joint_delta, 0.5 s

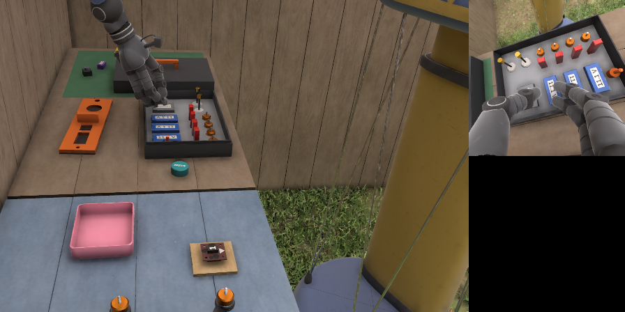R joints 83 54 -118 91 -73 18 76, 581 -451 890, -44 15 -89, 62 76 -18, 20, tips 0 -22 176, 15 21 179, -15 20 178. Torso joints 910. Base. Camera 1038 614 1412, -48 -71 -52, -85 52 7

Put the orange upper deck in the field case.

R535492484457590374385499t500500500i500500500m500500500 B500500500
